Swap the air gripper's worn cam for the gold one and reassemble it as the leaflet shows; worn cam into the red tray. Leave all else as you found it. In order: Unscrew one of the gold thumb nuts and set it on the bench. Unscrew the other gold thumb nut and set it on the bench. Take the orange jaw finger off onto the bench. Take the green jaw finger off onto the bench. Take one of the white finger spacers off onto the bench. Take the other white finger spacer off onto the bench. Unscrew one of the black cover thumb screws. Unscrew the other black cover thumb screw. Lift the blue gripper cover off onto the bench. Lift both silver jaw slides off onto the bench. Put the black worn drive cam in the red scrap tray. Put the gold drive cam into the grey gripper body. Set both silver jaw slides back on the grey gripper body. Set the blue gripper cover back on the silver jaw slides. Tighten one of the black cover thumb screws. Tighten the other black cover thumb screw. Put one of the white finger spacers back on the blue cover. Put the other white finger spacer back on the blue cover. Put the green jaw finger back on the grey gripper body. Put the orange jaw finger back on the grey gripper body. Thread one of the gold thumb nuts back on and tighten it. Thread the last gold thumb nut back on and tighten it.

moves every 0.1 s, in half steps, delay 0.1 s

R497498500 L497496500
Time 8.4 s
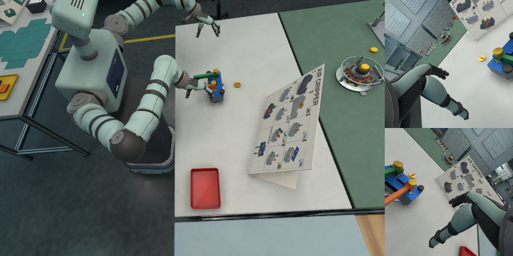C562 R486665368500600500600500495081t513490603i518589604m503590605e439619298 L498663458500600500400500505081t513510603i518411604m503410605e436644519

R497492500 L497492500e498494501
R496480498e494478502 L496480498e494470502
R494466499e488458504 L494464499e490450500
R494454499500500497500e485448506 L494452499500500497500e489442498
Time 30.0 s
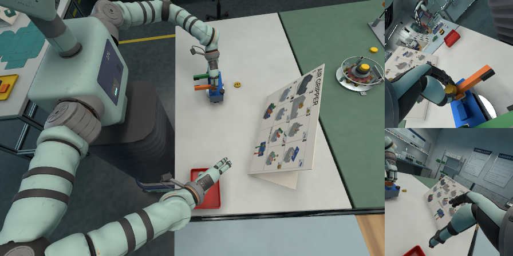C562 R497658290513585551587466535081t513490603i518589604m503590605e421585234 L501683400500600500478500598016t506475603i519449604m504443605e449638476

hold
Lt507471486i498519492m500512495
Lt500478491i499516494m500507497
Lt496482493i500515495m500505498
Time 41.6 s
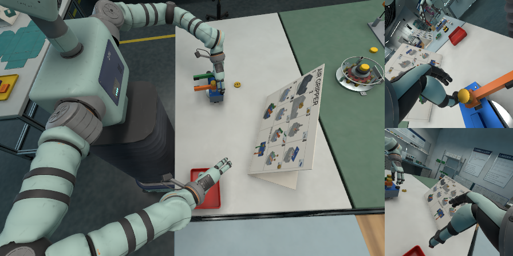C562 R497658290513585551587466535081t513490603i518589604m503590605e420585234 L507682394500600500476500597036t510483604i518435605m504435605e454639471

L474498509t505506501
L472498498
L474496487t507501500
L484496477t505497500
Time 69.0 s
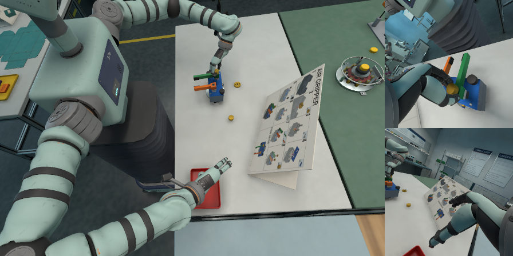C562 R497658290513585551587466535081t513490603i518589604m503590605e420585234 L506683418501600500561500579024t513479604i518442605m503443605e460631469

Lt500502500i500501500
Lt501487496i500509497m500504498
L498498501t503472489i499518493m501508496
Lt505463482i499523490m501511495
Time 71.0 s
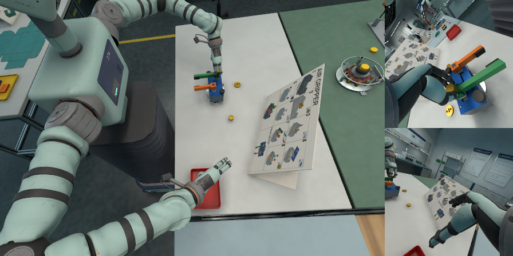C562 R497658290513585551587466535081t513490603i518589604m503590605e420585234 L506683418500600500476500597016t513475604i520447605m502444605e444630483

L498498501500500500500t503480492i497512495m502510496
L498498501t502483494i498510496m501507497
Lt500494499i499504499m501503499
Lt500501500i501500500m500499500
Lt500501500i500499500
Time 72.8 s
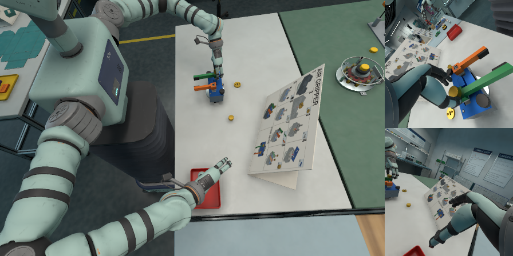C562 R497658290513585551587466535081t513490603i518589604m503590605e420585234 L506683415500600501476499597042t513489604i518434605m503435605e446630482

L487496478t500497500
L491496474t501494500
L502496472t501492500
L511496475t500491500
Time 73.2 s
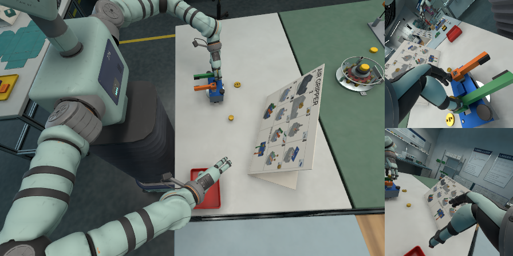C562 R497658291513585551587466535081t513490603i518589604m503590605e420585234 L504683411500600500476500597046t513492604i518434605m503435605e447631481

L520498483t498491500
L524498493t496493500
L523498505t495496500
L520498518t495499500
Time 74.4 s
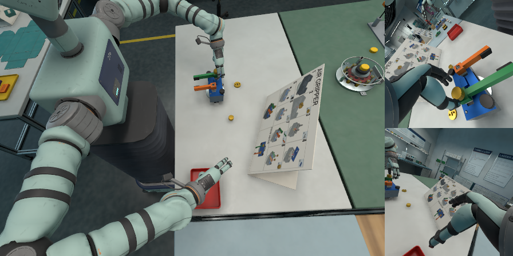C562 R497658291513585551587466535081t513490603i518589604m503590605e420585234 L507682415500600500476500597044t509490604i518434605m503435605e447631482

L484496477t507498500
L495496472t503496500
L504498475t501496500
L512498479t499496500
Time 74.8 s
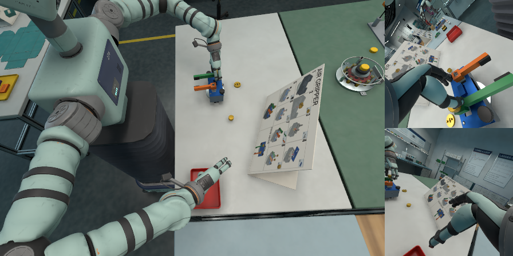C562 R497658290513585551587466535081t513490603i518589604m503590605e420585234 L504682410500600500476500597043t517490605i518434605m503435605e447631481

L518498487t497497500
L521498495t496497500
L520498508t493499500
L519498516t492501500
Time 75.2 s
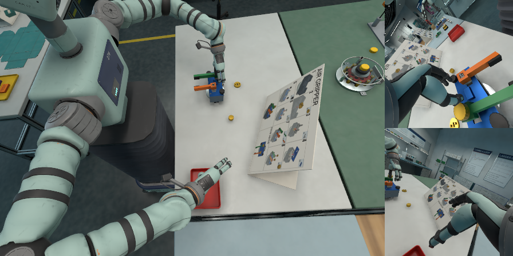C562 R497658290513585551587466535081t513490603i518589604m503590605e420585234 L508682407500600500476500597038t518484605i518434605m503435605e451632478

L513498525t492504500
L505498531t494505500
L492498530t498505500
L483498524t500505500
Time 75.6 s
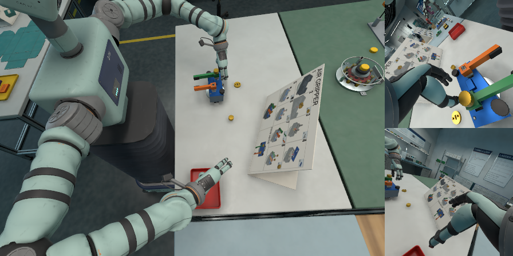C562 R497658290513585551587466535081t513490603i518589604m503590605e420585234 L511682412500600500476499597038t510485604i518434605m503435605e450631478

L476498515
L475496506t503503500
L475496496t505501500
L476498487t507499500
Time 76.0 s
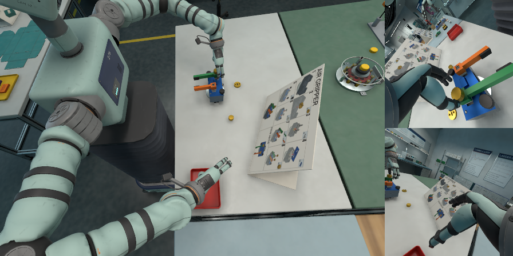C562 R497658291513585551587466535081t513490603i518589604m503590605e420585234 L507682415500600500476500597044t507490604i518434605m503435605e447631482

L484498477t508497501
L492496471t507494501
L502496472t505492500
L513498476t502492500
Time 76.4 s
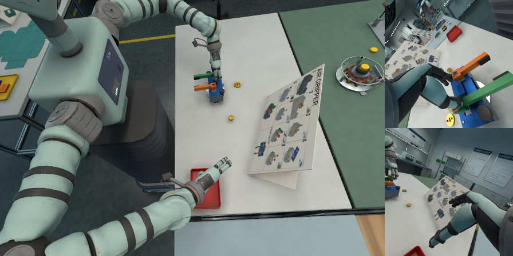C562 R497658291513585551587466535081t513490603i518589604m503590605e420585234 L504682411500600500476500597044t515491605i518434605m503435605e447631481

L518498484t499494500
L521496495
L522498507t496499500
L517498517t496501500
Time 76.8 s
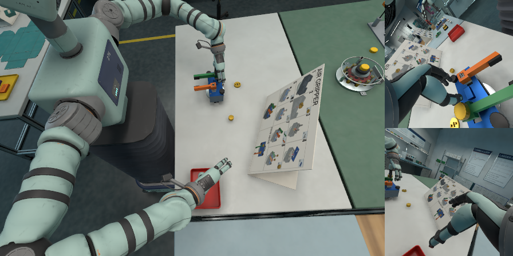C562 R497658290513585551587466535081t513490603i518589604m503590605e420585234 L509682407500600500476500597036t517483605i518434605m503435605e450632478

L510498525t495504500
L502498528t495505500
L494498529t497507500
L484498526t499509500
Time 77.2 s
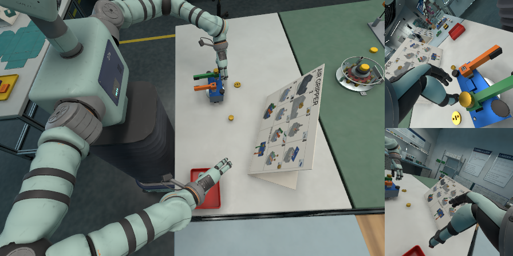C562 R497658290513585551587466535081t513490603i518589604m503590605e420585234 L511682412500600500476500597033t511480604i518434605m503435605e450632478

L476498517t501509500
L471498511t503508501
L472498498t505506501
L475498486t507502501e496494505
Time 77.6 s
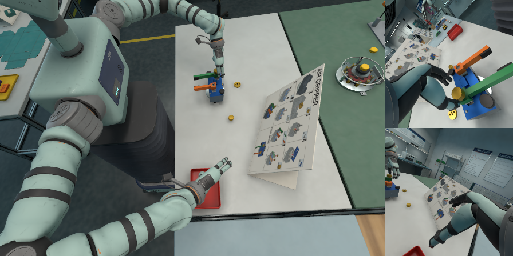C562 R497658291513585551587466535081t513490603i518589604m503590605e420585234 L507682415500600500476500597044t508491604i518434605m503435605e447631482

L484496477t506499500
L494496475t505496500
L504498475t502494500
L511498477t500494500
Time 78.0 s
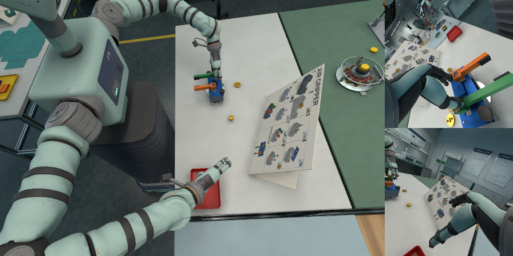C562 R497658290513585551587466535081t513490603i518589604m503590605e420585234 L505682410500600500476500597045t516492604i518434605m503435605e447630482

L518498487t499494500
L522498497t496495500
L522496507t494496500
L520498515t492499500
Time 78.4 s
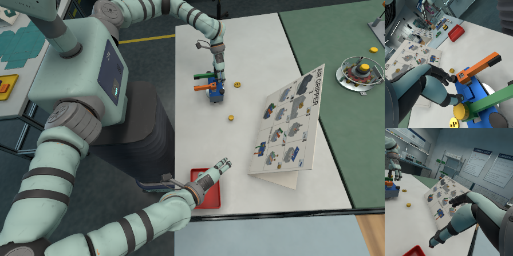C562 R497658290513585551587466535081t513490603i518589604m503590605e420585234 L508682407500600501476499597037t519484604i518434605m503435605e451631478

L513498525t492503500
L503498532t493505500
L492498530t498505500
L483498524t500505500
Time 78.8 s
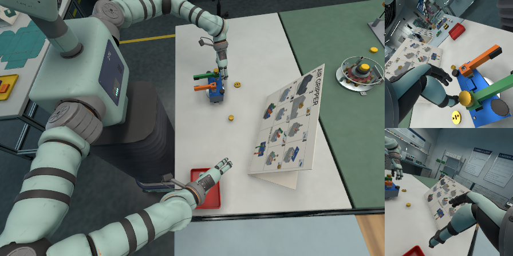C562 R497658290513585551587466535081t513490603i518589604m503590605e420585234 L511682412500600500476500597037t510484604i518434605m503435605e450631479

L476496515t502505500
L474498509
L480500514t505502501
L487500519t506500501
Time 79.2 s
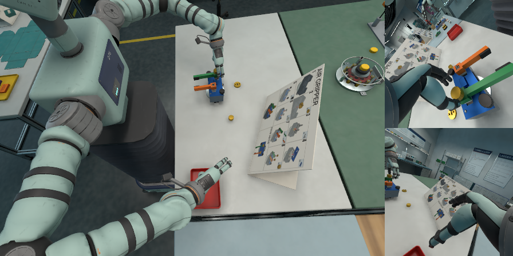C562 R497658291513585551587466535081t513490603i518589604m503590605e420585234 L507682416500600500476500597043t509490604i518434605m503435605e447630482

L492500516t503498500
Lt501498500
hold
L500498500
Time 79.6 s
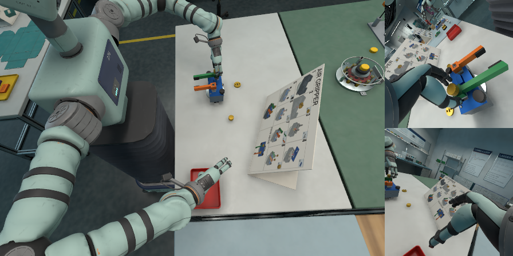C562 R497658290513585551587466535081t513490603i518589604m503590605e420585234 L506683418500600500476500597041t513488604i518434605m503435605e444630484

L499496498
L502494486
L505494477
L497496478
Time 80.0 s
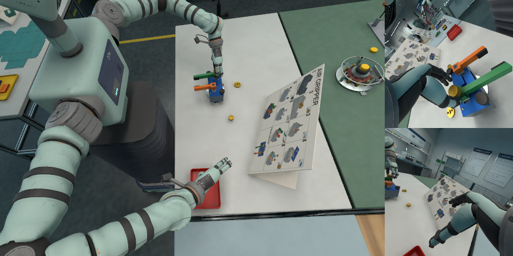C562 R497658290513585551587466535081t513490603i518589604m503590605e420585234 L507682416500600500476500597041t513488605i518434605m503435605e445630483

L484496482t500498500
L485496479
L493496473t501493500
L502496472t501491500
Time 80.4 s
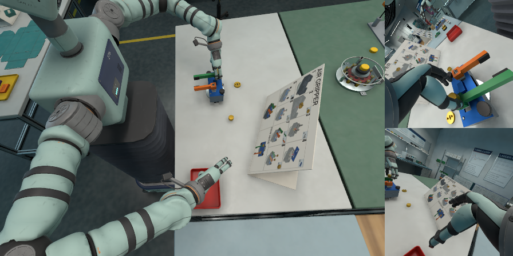C562 R497658291513585551587466535081t513490603i518589604m503590605e420585234 L505682412500600501476499597046t513493605i518434605m503435605e446630482

L511496475t499490499
L520498483t498490499
L524498493t495493499
L523498505
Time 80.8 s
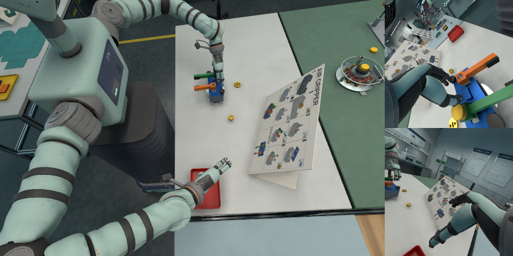C562 R497658290513585551587466535081t513490603i518589604m503590605e420585234 L508682407500600501476499597037t516483604i518434605m503435605e450631479

L519496516t497500500
L509496523t500504501
L499496526
L490496524t501504500
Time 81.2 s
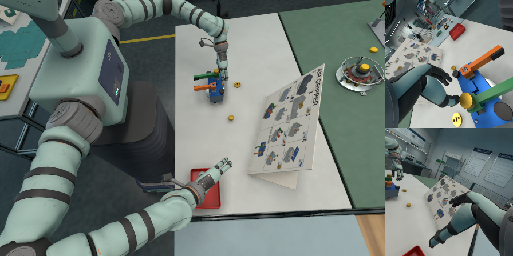C562 R497658290513585551587466535081t513490603i518589604m503590605e420585234 L512682411500600500476500597037t512484604i518434605m503435605e451631478

L485498523
L477498516t503505500
L473498507t504506501
L472498498t506504501
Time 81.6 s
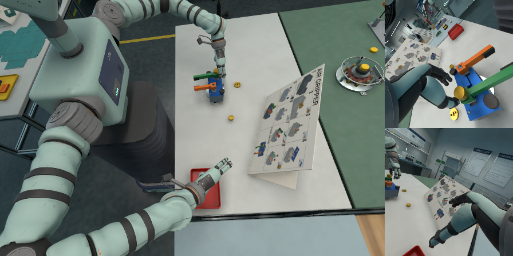C562 R497658290513585551587466535081t513490603i518589604m503590605e420585234 L509682415500600500476500597040t508487604i518434605m503435605e448630481

L475498489t508501501
L482496478t508498500
L492496471t506495500
L504498470t503494500
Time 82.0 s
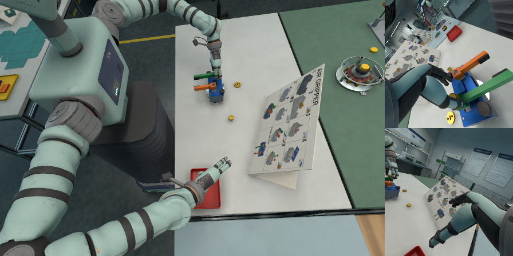C562 R496658291513585551587466535081t513490603i518589604m503590605e420585234 L505682412500600500476500597045t516492605i518434605m503435605e446630482

L513498476t500495500
L518498487t498496500
L519498496t496497499
L522498507t495498499
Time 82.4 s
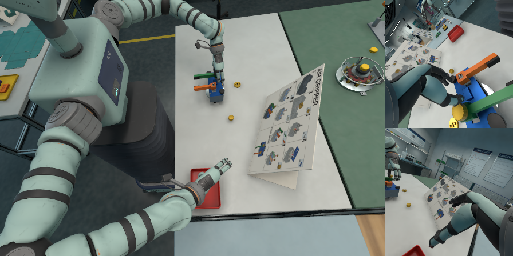C562 R497658290513585551587466535081t513490603i518589604m503590605e420585234 L508682407500600501476499597039t519486605i518434605m503435605e450631479

L519498516t494500500
L511498522t495502500
L502496528t496503500
L492496527t498504500
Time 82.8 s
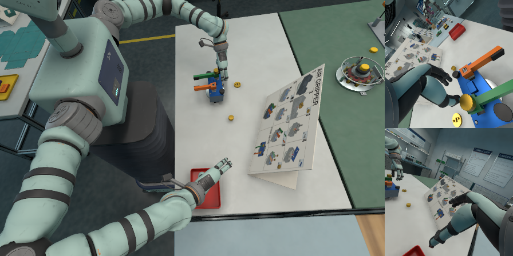C562 R497658290513585551587466535081t513490603i518589604m503590605e420585234 L512682410500600500476500597036t512483604i518434605m503435605e451631478

L483498522t499505500
L476498515t501504501
L474498511t503505501
L479500515t506504501
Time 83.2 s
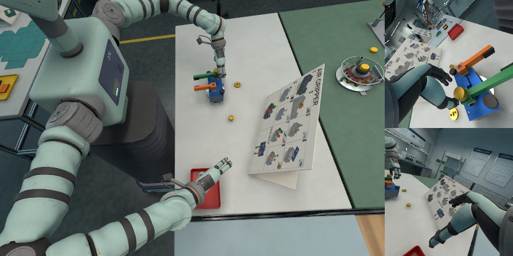C562 R497658290513585551587466535081t513490603i518589604m503590605e420585234 L509682415500600500476500597040t506487604i518434605m503435605e448630481

L483502522t508501501
L490500514t504499500
Lt501498500
Lt499498500
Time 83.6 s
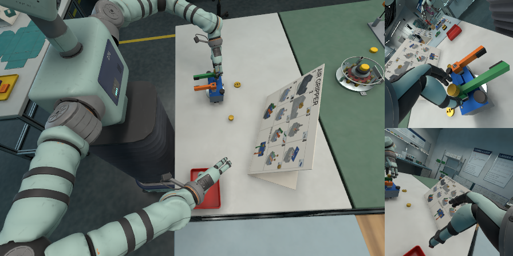C562 R497658290513585551587466535081t513490603i518589604m503590605e420585234 L506683418500600500476500597042t514489605i518434605m503435605e445630483

hold
hold
hold
hold
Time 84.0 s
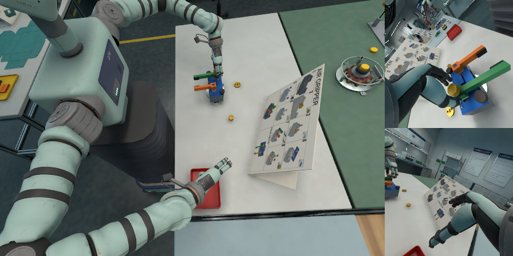C562 R497658290513585551587466535081t513490603i518589604m503590605e420585234 L506683418500600500476500597041t513488605i518434605m503435605e445630483

hold
hold
L500494490
L502492479
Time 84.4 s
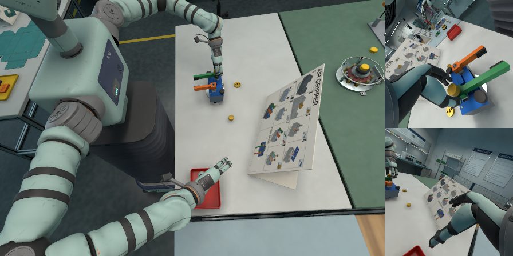C562 R497658290513585551587466535081t513490603i518589604m503590605e420585234 L506682418500600500476500597041t513488605i518434605m503435605e445630483

L494494477
L484496482
L485498479t501495500
L491498474t502493499
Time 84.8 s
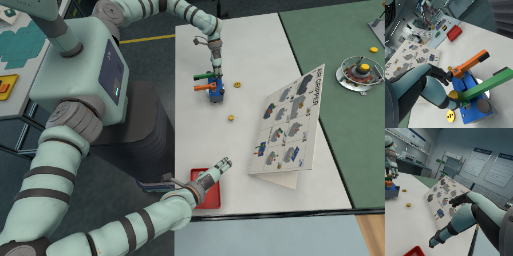C562 R497658291513585551587466535081t513490603i518589604m503590605e420585234 L505682413500600501476499597046t511493605i518434605m503435605e446630482

L502496472t502491499
L511496475t501491499
L520496483t499493499
L524498493t497495500
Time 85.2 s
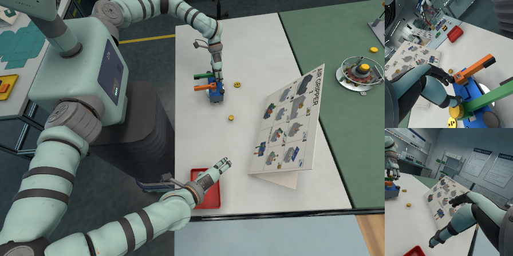C562 R497658290513585551587466535081t513490603i518589604m503590605e420585234 L506682408500600500476500597039t516485604i518434605m503435605e449631480

L521498505t496498500
L516498516t497501500
L509496523t499504501
L501496526
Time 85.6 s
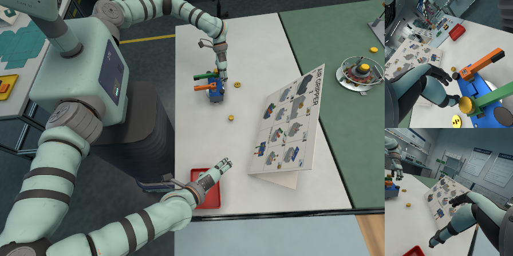C562 R497658290513585551587466535081t513490603i518589604m503590605e420585234 L511682409500600500476500597036t512483604i518434605m503435605e451631477

L491498526t501506501
L483498524t502507500
L477498519t503508500
L473498510t505507500
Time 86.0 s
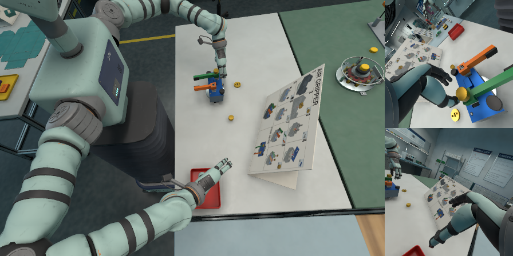C562 R497658290513585551587466535081t513490603i518589604m503590605e420585234 L510682414500600501476499597038t509485604i518434605m503435605e449631480

L470498496t506505501
L474498487t507501501
L484498477t505498500
L496496473t502497500
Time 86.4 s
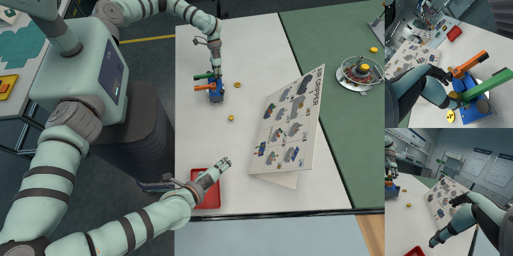C562 R497658291513585551587466535081t513490603i518589604m503590605e420585234 L504682413500600500476500597045t515492605i518434605m503435605e446630482

L504496475t499496500
L509498479t497496500
L503498480t497496500
L492498489t496497500
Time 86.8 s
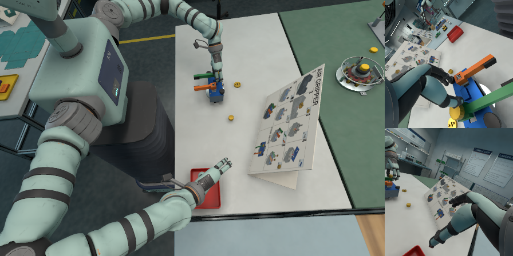C562 R497658290513585551587466535081t513490603i518589604m503590605e420585234 L506682407500600501476499597042t516488605i518434605m503435605e449631480

L481498508
L477498526t499500500
L485496538
L498498543
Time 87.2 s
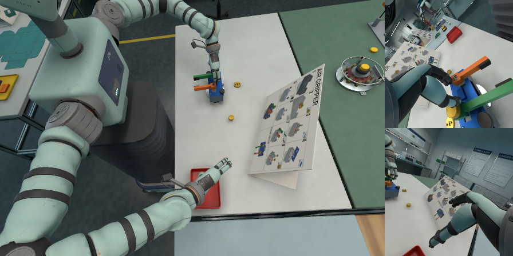C562 R497658290513585551587466535081t513490603i518589604m503590605e420585234 L502682410500600500476500597040t513486605i518434605m503435605e447631482

L513500540
L520502532500506500500
L514500517500540500500
L503498505500574500500
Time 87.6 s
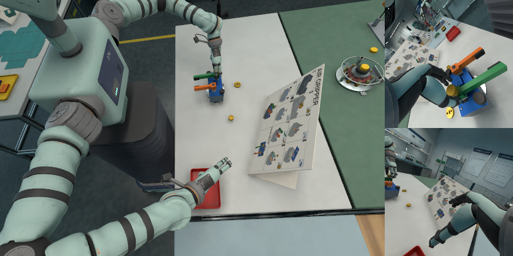C562 R497658291513585551587466535081t513490603i518589604m503590605e420585234 L505683418500600500482500598040t512487605i518434605m503435605e445630483

L500496500500588500500
L497496500502592499500
L497498500502594499500
L497498500502592499500
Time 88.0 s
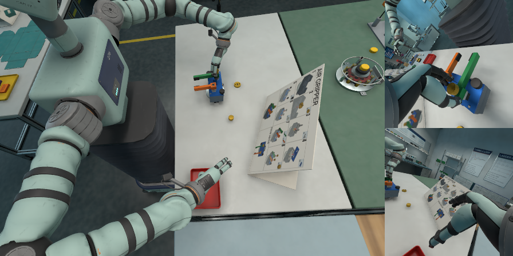C562 R497658290513585551587466535081t513490603i518589604m503590605e420585234 L506682418500600500548500588040t512487605i518434605m503435605e455631474

L498496501503592500500
L498496501503586500500
L498496501502554499500
hold
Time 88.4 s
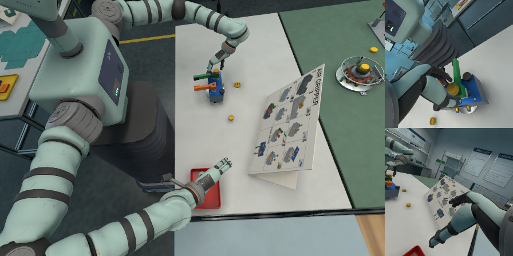C562 R497658290513585551587466535081t513490603i518589604m503590605e420585234 L506682418500600500591500541040t512487605i518434605m503435605e466629461

hold
L497498502
hold
hold
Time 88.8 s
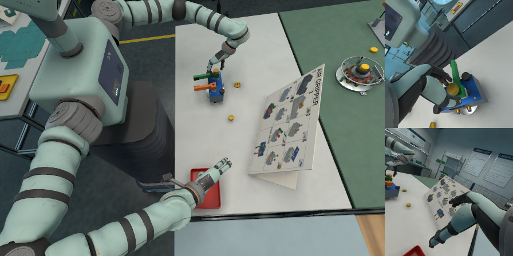C562 R497658290513585551587466535081t513490603i518589604m503590605e420585234 L506682418501600500593499538040t512487605i518434605m503435605e467628460

Lt500494500i500505500m500506500
Lt500489500i500511500m500512500
Lt500488500i500512500m500512500
Lt500495500i500505500m500506500
Lt500500499
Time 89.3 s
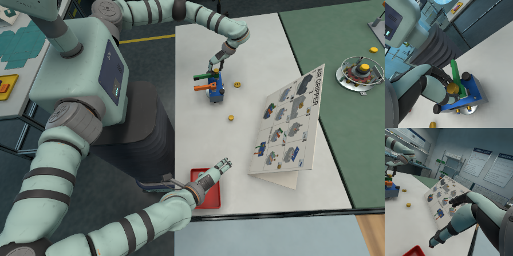C562 R497658290513585551587466535081t513490603i518589604m503590605e420585234 L506682418501600500593499538022t512478605i518443605m503445606e467628460

Lt501495498i500503499m501502499
Lt501491497i499505498m501503498
Lt501488497i499507498m500504498
L497498502500478500500
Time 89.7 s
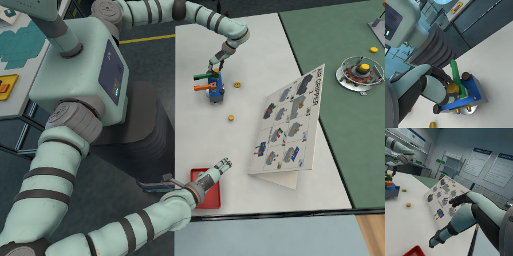C562 R497658290513585551587466535081t513490603i518589604m503590605e420585234 L506682418501600500593499538020t513477604i518444605m504446605e467628460

L497498502500440500500t500490498
L497496502500414500500t501490498
L497496502500406500500
L497498502499406498500e445504561
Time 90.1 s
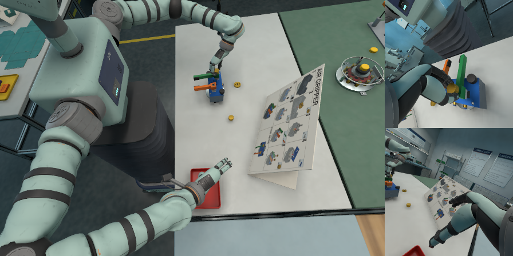C562 R497658290513585551587466535081t513490603i518589604m503590605e420585234 L506682418500600501564499577019t512477604i518444605m503446605e462630467

L497498502499406498500
L498496501497406500500
L498498501497406500500
L498498501499406498500
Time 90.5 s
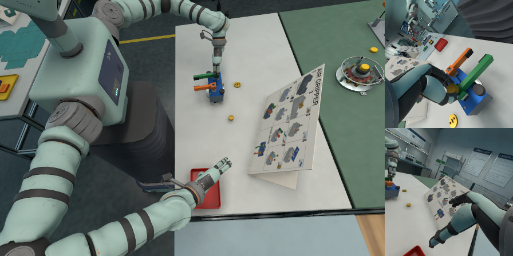C562 R497658290513585551587466535081t513490603i518589604m503590605e420585234 L506682418500600501497499600019t512477604i518444605m503446605e449630480

L498496501500406500500
L497496500500406500500
L497498500499406498500e480506509
L497498500499406498500
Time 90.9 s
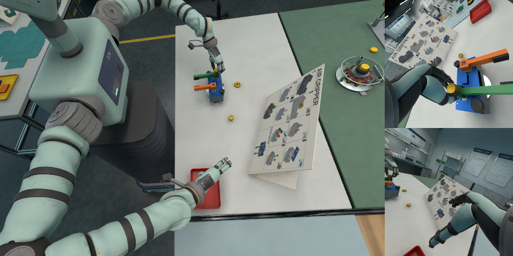C562 R497658290513585551587466535081t513490603i518589604m503590605e420585234 L506682418499600501431499573019t512477604i518444605m503446605e441626487

L497498500499406498500
L500498500500404500500
L500498500502404499500
L500498500502406499500
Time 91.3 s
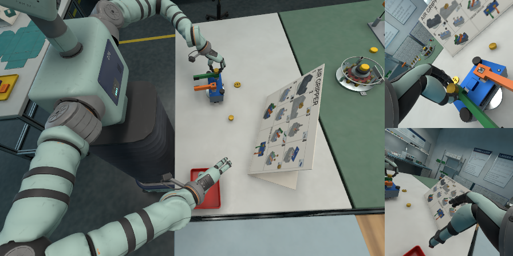C562 R497658290513585551587466535081t513490603i518589604m503590605e420585234 L506682418499600500400499508019t511477604i518445605m503446605e441633484

L498498501503404500500
L498494501503426500500
L500490500503466500500t503490498
L498490501503492500500
